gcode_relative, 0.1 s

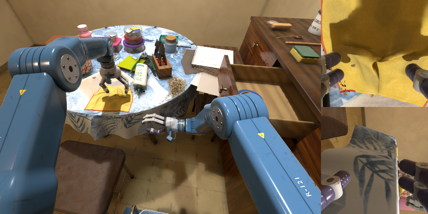R 555 137 729, 0 98 -17, 0 17 98, 59, tips 0 -39 145, 12 37 147, -12 37 147. L 696 322 803, 3 -1 -100, -21 98 -2, 77, tips 0 47 146, 12 -48 147, -12 -46 147. Head 9 47. Camera 154 12 1320, 66 10 -74, 15 -99 0

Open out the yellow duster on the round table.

T1 G91 G1 X0.0 Y0.0 Z0.0 A0.0 B0.0 C0.0 S59.7
T2 G91 G1 X3.1 Y0.1 Z-0.4 A0.1 B-0.6 C0.7 S68.2
T2 M100 (thumb) 0.0 -1.5 0.0
T2 M100 (index) 0.0 1.3 0.0
T2 M100 (middle) 0.0 1.4 0.0
